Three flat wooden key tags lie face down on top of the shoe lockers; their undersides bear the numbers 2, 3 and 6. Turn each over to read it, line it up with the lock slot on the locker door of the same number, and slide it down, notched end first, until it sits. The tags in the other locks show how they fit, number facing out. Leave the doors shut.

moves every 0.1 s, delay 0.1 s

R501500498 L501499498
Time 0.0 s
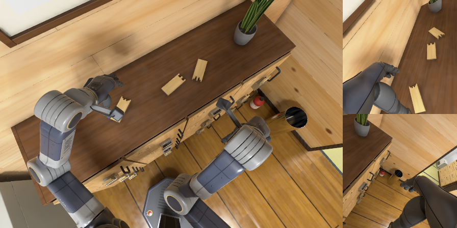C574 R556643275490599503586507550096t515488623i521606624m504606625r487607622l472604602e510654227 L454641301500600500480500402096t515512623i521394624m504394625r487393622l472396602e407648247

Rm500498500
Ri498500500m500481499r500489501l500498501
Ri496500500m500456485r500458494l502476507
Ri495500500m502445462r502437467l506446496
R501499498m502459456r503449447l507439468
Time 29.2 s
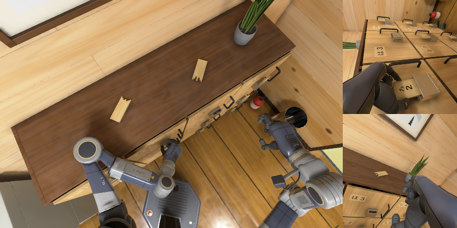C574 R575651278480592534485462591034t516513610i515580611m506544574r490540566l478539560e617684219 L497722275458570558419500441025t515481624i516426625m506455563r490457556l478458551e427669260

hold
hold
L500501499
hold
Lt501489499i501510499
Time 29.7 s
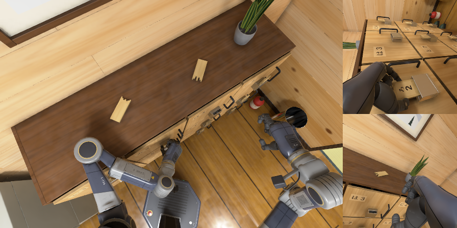C574 R575651277480592534484462591034t516513610i515580611m506544574r490540566l478539560e617685219 L497723275458570558419500441025t514481624i515427625m506455563r490457556l478458551e427669260

Lt500496500i500503500
Lt500501500i500499500
Lt501502500i500498500
Lt501503500i500497500
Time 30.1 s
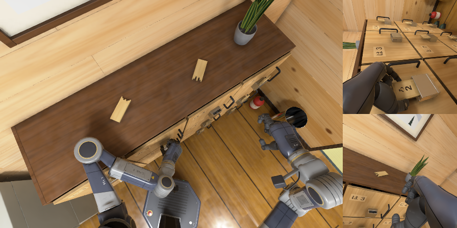C574 R575651277480592534484462591034t516513610i515580611m506544574r490540566l478539560e617685219 L497723275458570558419500441028t514483624i515425625m506455563r490457556l478458551e427669260

Lt501504500i500496500
Lt500506500i500493500m500501505r500502504l501502504
Lt500505500m500502507r500501504l500501503
Lm500502507r500502507l501502506
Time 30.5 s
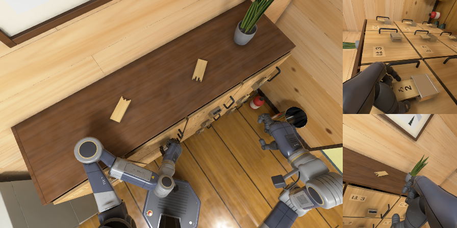C574 R575651278480592534485462591034t516513610i515580611m506544574r490540566l478539560e617685219 L497723275458570558419500441035t515488624i515419625m506456566r490459558l478459553e427670260

Lm500500506l500501503
Lm500499504r500500504l500500503e500496500
L500495497m500499503r500500502l500500502
L502491495r500500502
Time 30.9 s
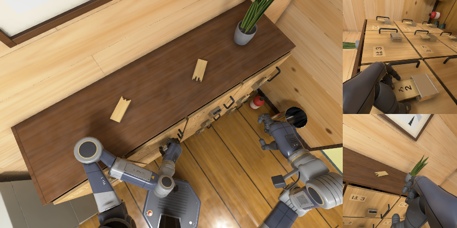C574 R575651278480592534484462591034t516513610i515580611m506544574r490540566l478539560e617684219 L497723275458570558419500441038t515490624i515417625m506457573r490459564l478460557e427669260

L506486492
L512482491r500500501l501500501
L526485493r500500501
L538490495e546497512
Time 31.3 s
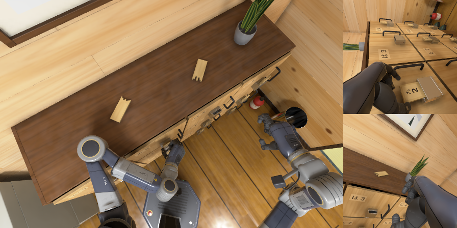C574 R575651277480592534484462591034t516513610i515580611m506544574r490540566l478539560e617684219 L501717272458570558419500441038t515490624i515417625m506457574r490460565l478461559e431667262

L536494497e542497508
L527496498
L513498498
L502499498
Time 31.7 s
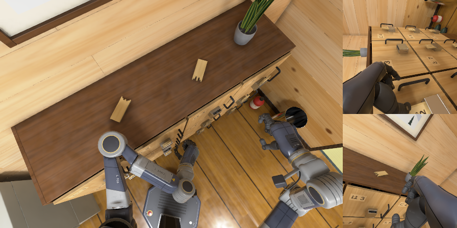C574 R576651278480592534485462591034t516513610i515580611m506544574r490540566l478539560e617685219 L516714272458570558419500441038t515490624i515417625m506457574r490460566l479460559e448666266

hold
hold
hold
hold
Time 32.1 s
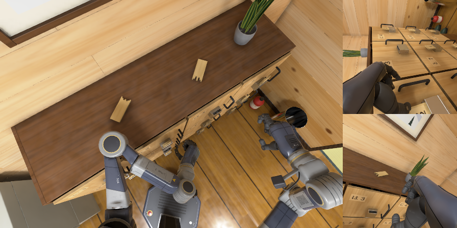C574 R575651277480592534484462591034t516513610i515580611m506544574r490540566l478539560e617684219 L515714272458570558419500441038t515490624i515417625m506457574r490460566l479460559e450666266

R500497499 L500498499
R499491499e500492500 L499491499e499491500
R498482498e500484500 L498482499e499482500
R498476498e499478501 L498476499e499477500
